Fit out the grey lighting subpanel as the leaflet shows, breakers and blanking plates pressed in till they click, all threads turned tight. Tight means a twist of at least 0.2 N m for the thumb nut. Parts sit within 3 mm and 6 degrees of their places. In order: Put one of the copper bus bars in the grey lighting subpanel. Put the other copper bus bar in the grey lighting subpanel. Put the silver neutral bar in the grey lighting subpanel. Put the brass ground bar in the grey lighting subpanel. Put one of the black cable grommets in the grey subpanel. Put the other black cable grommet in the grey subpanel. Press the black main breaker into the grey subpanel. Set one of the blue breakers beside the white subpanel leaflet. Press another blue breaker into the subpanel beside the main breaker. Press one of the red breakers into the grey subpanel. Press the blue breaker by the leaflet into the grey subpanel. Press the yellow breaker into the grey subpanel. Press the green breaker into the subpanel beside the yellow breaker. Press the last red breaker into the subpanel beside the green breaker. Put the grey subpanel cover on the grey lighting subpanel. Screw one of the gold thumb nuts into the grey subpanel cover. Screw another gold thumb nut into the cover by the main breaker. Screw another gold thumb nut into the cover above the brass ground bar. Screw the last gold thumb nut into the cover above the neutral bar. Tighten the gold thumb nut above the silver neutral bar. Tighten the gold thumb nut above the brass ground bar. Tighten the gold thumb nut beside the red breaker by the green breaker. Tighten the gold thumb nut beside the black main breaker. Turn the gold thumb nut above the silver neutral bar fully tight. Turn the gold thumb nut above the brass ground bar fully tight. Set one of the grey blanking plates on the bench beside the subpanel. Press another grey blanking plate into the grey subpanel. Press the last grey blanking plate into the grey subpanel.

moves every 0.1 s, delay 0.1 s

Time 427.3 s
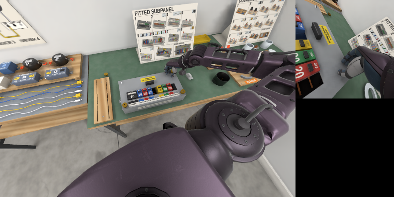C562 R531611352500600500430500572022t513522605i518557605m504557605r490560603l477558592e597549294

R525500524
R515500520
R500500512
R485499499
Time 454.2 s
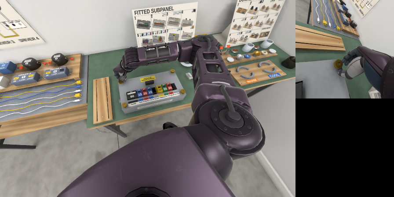C562 R459611340500600500414500551023t512521604i518556605m503556605r490557602l477559591e546560332

R497500490i500501500
Rt502502500i500501500
Rt502503500
hold
Rt502503500
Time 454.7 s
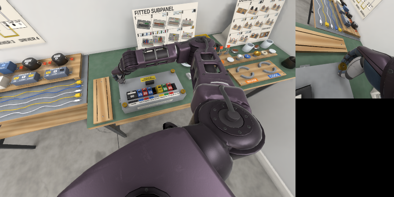C562 R458611338500600500414500551024t513521605i518557605m503556605r490557602l477559591e546561332

hold
Rt502497500i500505500m500506500r500506500l500505500
Rt501496500
R499500499t501496500
R499500499t499498500
hold
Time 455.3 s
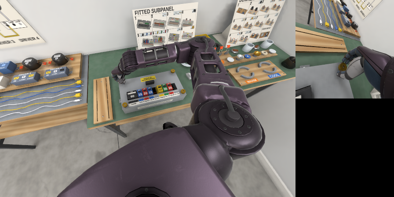C562 R458611338500600500414500551033t513517605i518562605m503562605r490563602l477564591e546561332

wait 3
R500493499
R500481499
R499470499
R499465498
